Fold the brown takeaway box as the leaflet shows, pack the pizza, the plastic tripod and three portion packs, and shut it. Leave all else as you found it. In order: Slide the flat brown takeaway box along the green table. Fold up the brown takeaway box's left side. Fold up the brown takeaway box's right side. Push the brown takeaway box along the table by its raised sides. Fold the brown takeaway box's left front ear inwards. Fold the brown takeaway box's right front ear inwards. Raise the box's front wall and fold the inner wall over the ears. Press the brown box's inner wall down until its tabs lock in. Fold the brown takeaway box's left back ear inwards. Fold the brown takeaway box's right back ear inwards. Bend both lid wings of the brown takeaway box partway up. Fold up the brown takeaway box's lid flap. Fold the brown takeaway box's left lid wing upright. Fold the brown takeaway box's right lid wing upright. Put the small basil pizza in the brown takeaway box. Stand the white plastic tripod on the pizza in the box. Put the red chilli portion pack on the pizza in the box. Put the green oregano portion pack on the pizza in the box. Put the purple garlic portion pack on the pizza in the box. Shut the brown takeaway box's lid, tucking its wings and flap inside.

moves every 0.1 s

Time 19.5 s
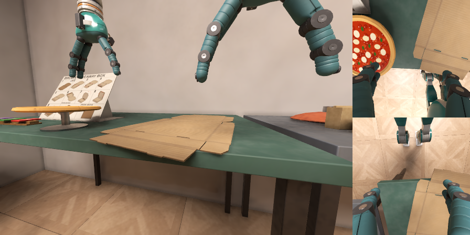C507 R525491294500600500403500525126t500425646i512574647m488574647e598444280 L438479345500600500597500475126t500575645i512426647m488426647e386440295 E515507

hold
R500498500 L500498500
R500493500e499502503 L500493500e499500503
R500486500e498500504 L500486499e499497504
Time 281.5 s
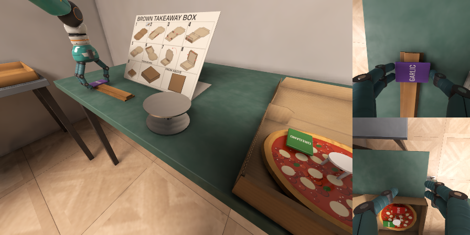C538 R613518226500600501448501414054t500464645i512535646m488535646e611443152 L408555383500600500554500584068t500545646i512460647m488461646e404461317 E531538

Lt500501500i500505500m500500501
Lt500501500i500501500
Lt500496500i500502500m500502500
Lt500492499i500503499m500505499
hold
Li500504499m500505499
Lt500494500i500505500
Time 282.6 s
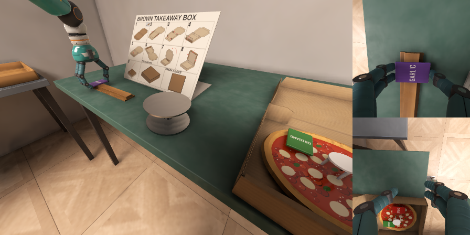C538 R613518226500600501448501414054t500464645i512535646m488535646e611443152 L408554383500600500554500584067t500544645i512461647m488461646e404461317 E531538

L500481500
L500470500
L502464499500501500500
L505466496
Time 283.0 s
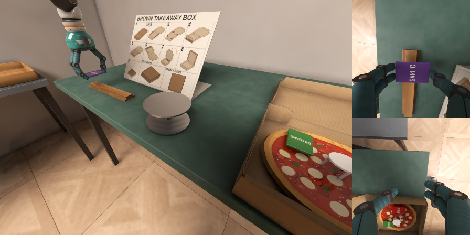C538 R613518226500600501448501414054t500464645i512535646m488535646e611443152 L409543383500600501554500584067t500544645i512461647m488461646e401454314 E531538

L513472490
L522479484
L528487480499501500500e494484492
L531494478e496487493
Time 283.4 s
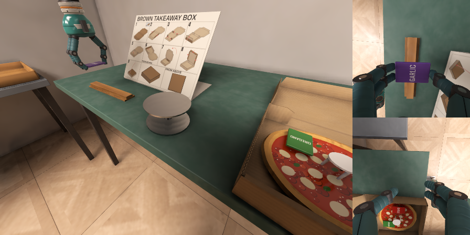C538 R613518226500600501448501414054t500464645i512535646m488535646e612443152 L417533376500600500555500584067t500544645i512461647m488461646e397446310 E531538

L533498476e497490495
L533499476500501500500e498492496
L535500475e501492498
L537499474
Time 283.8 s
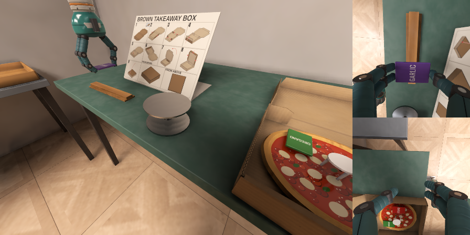C538 R614518226500600501448501414054t500464645i512535646m488535646e611443152 L432533365499600501556500583067t500544645i512461647m488461646e396442308 E531538

L537501473499501499500
L538500473
L539500472500501500500
L540500471
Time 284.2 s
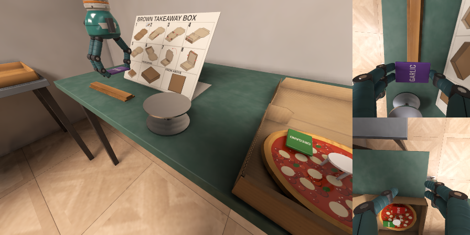C538 R613518226500600501448501414054t500464645i512535646m488535646e612443152 L449533353500600501557500582067t500544645i512461647m488461646e399441310 E531538

L540500470499501500500
L541500470e522493509
L542500469500501499500e526491509
L542500469
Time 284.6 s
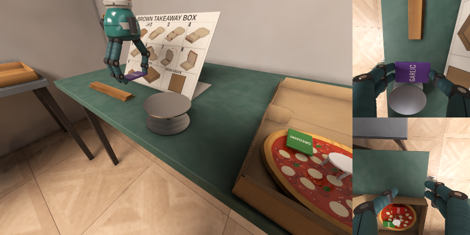C538 R613518226500600500448500414054t500464645i512535646m488535646e612443152 L467533340500600501558500582067t500544645i512461647m488461646e409437314 E531538

L542500469499501500500
L543500469499501500500
L543500469
L540500471500501499500e537496506
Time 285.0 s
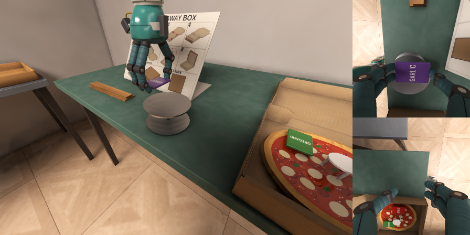C538 R613518226500600500448501414054t500464645i512535646m488535646e612443152 L486533326499600500559500581067t500544645i512461647m488461646e424436318 E531538

L523501482e524495502
L507500494e509498500
Le500501500
hold
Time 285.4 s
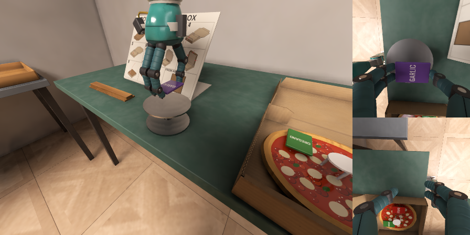C538 R613518226500600501448501414054t500464645i512535646m488535646e611443152 L493533322500600500559500581067t500544645i512461647m488461646e430435318 E531538

hold
hold
hold
L518500487500501500500
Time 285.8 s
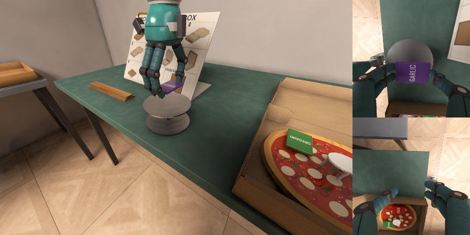C538 R613518226500600501448501414054t500464645i512535646m488535646e612443152 L493533321500600500559500581067t500544645i512461647m488461646e430435318 E531538

L536500474
L542500469
L541500470500501500500e544498497
L539500471e543499495
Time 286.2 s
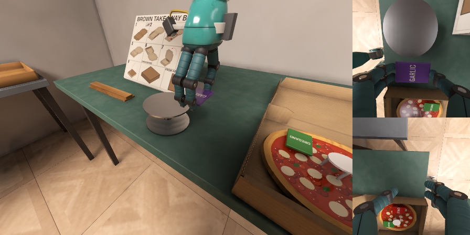C538 R613518226500600501448501414054t500464645i512535646m488535646e611443152 L511533308500600501561500579067t500544645i512461647m488461646e447434318 E531538

L538500472e541501493
L537501473499501500500e540503491
L536500474
L534501474
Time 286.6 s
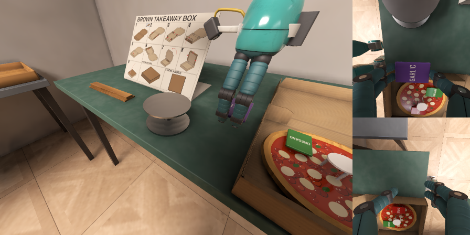C538 R614519226500600501448501414054t500464645i512535646m488535646e611443152 L528533296499600500561500579067t500544645i512461647m488461646e465436315 E531538

L534500474500501499500
L533500476
L532501477
L531503477500501500500
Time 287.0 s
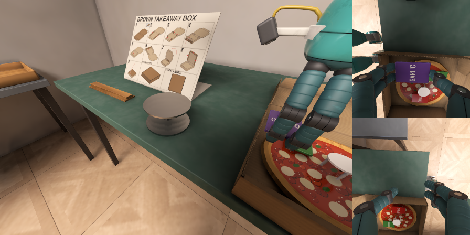C538 R613519226500600500448501414054t500464645i512535646m488535646e611443152 L542534286500600500562500578067t500544645i512461647m488461646e480438308 E531538

L529506478
L524514482
L518523487
L510530494
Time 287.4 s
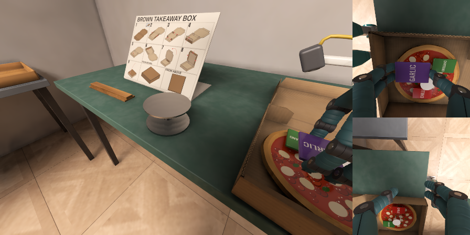C538 R613519226500600500448501414054t500464645i512535646m488535646e611443153 L552542279499600500563500578067t500544645i512461647m488461646e491445302 E531538

L503532498500501499500
L500526500
L499518501
L500512500
